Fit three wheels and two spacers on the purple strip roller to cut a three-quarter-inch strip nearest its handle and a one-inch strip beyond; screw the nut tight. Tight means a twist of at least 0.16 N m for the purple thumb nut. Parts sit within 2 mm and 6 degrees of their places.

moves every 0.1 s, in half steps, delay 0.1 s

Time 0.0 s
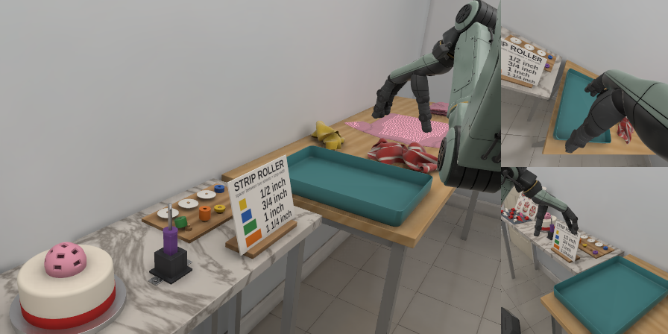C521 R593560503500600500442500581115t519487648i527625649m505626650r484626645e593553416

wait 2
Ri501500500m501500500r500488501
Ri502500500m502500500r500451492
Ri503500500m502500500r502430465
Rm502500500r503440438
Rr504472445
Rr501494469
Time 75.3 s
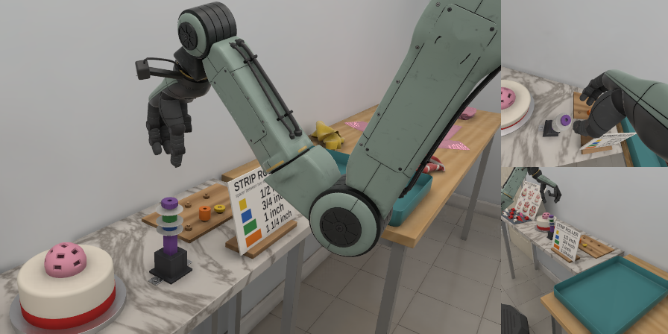C521 R464567443500600500450500587050t519522649i531590650m508591650r487549579e538567388

R500546500500474500500t501512498i500496499m500496499r500500498
R502552501499470502500t500501500i500498500m500498500r500500501
R503556499499468502500t500504500i500498500m500498500r500499500
R501556498500470500500t500495501i500500501m500500501r500500501
R500552500500476500500
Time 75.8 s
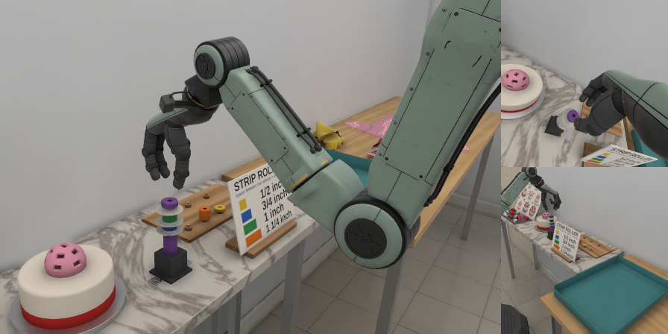C521 R464580443501600500429501570039t520529648i531587650m508587649r487548579e547569385

R500546500501484503500t500496500
R500538500501492503500
R501528498
R500514500
hold
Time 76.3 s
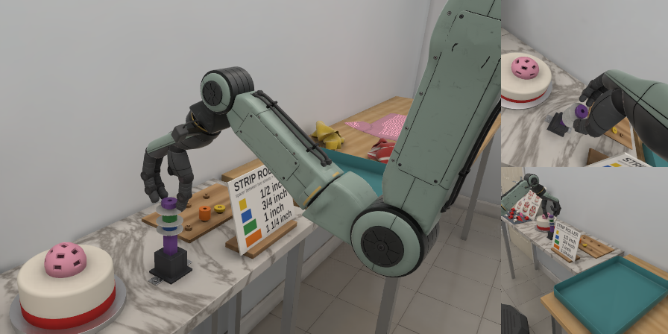C521 R464591443500600500422500562043t520525648i531587650m508587650r487549579e553570382

hold
Rt500501500i500498500m500498500
Rt500505500i500494500m500495500
Rm500495500
R500502500t500504500i500494500m500495500
Rt500503500i500494500m500495500
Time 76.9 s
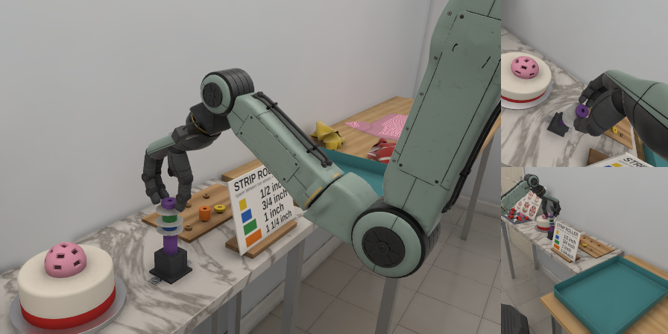C521 R464591443500600500422500562035t520529648i531582650m508583650r487549579e553570382

Rt500503500i500494500m500495500
Rt500503500i500494500m500495500
Rt500504500i500494500m500495500
Rt500499500i500499500m500495500
Rt500507499i499496499m500497499
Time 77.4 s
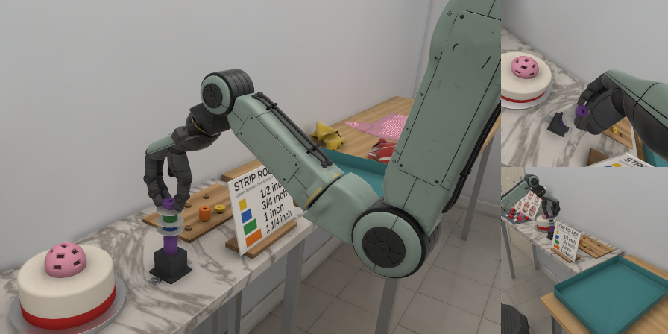C521 R464591443500600500422500562026t520531649i531575651m508576650r487549579e553570382

Rt501520494i498491496m500493496r500500497
Rt503530490i498486495m500489494r500500496
Rt502523493i498489496m500491495
Ri498488496m499490496r500500497
Rm499490496r500500497
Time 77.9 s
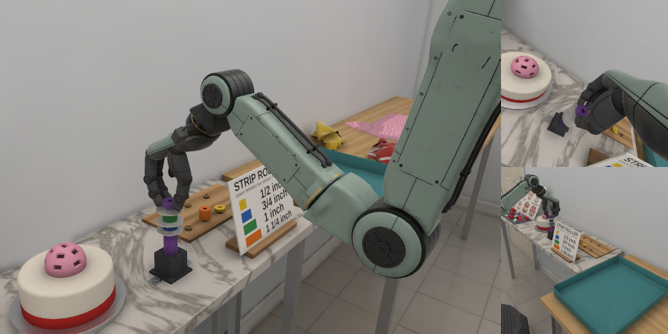C521 R464591443500600500422500562022t520534648i531574650m508576649r487549576e553571382

Rr500500497
Rt502522493r500501497
Rt502523493i498487496m500489496r500501497
Rr500501497
R500498500500502500500t502524492m500489495r500501497
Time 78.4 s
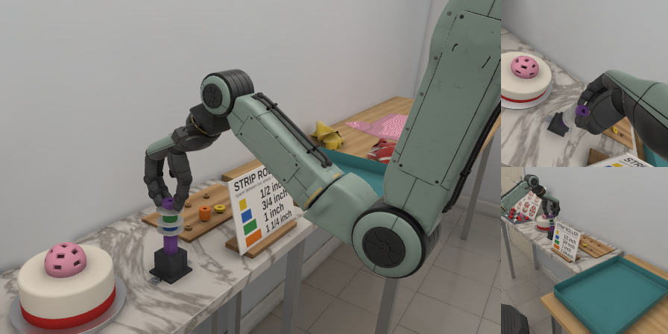C521 R464591443500600500422500562022t520534648i531574650m508575649r487550571e553570382

R500498500500516500500t502525492i498486495m500488495
R500498500500530500500r500501498
R501500498500536500500
R501500498500536500500t505526491m499486494r500501499
R501498498501534498500t507529490i497485495m499484493
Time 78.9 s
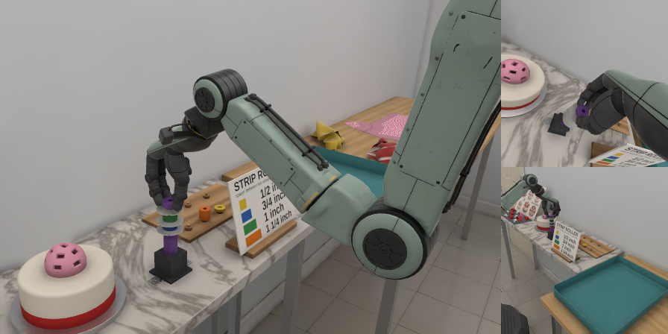C521 R464591443499600500435500576022t517534648i532573650m509577650r487551568e553571381

R502498501501532498500t509530490m498483493
R502500501500530500500
R503498499500528500500m499482492
R503498499498518499500
hold
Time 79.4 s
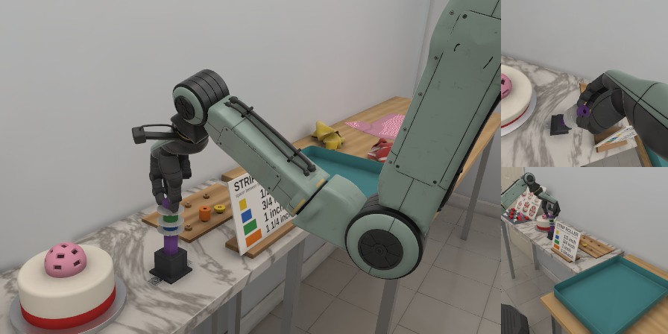C521 R464591443500600501459499591021t517535648i532571649m508578650r487552567e550570381

Rt510530489
hold
R503500499500500500500t508523493i497491497m498486494
R503500499500494500500t502508498i499497499m499495498
R503498499500490500500t499499500i500500499m501500500
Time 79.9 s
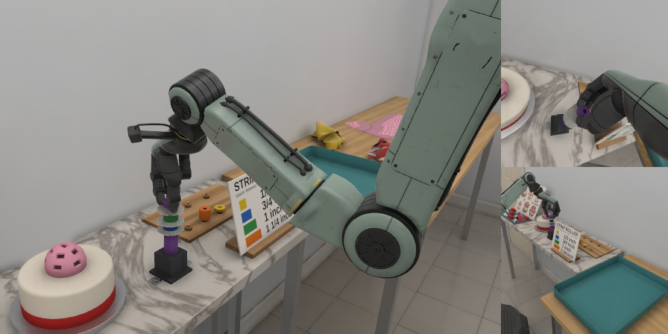C521 R464591443500600500461500592021t517534648i532571649m509578650r487552567e549570381

R502500501500488500500i500500499m501500500
R502500501500488500500i500499500
R500498500500492500500t500501500i500500501m499500500
Rt500498500i500502500m500502500
R500500500t501495500i500508500m500506500r500499502
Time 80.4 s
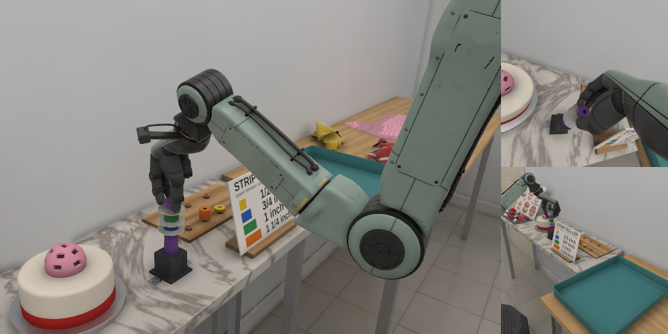C521 R464591443500600500453500588025t516532648i532573650m509579650r487552567e551570381

Rt502495500i500512500m500506499r500499506
Rt502498500i499508500m499502499r500499506
R500496500r500499507
R500482500t501498500i499504500m499502500r500499506
R500466500t501494500i499507500m500506500r500498505
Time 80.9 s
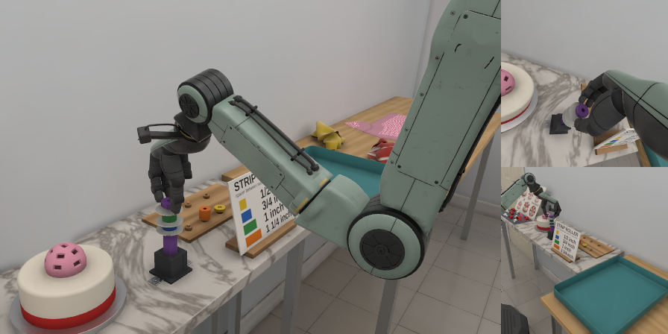C521 R464591443500600500452500588037t518528648i531583650m508584650r487550574e551570381

R500446500i500507500m500506500r500499503
R500432500i500504500m500504500
R500426500r500500501
R500428500
R498442499
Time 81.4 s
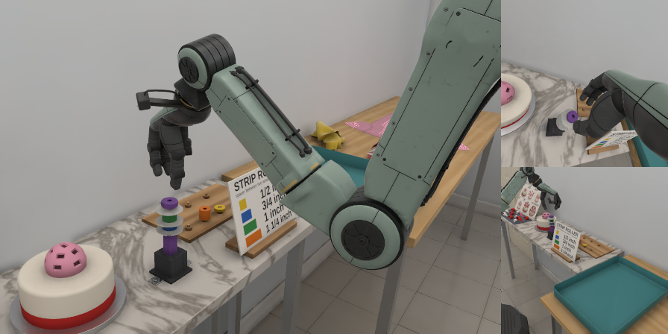C521 R464576443499600501452499588049t519522648i531590650m508590650r487548579e544569384

R498458499
R500480500
hold
R500500500
hold
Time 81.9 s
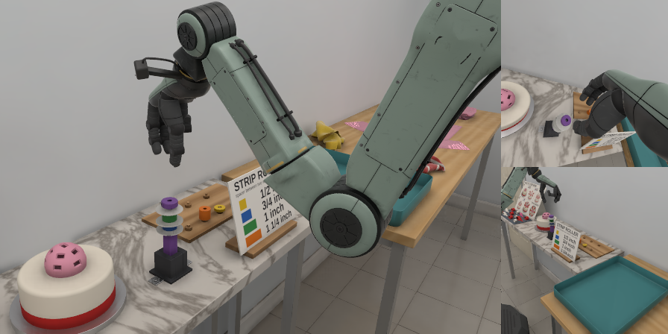C521 R464566443499600500452499588050t519522648i531590650m508591650r487548580e538567388

R500500500
hold
hold
hold
hold
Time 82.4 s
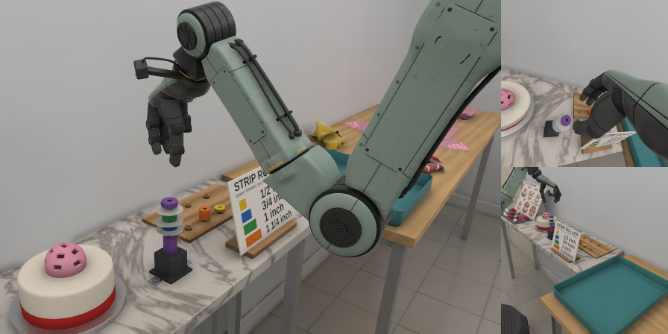C521 R464566443500600500452500588050t519522648i531590650m508591650r487548580e538567388

hold
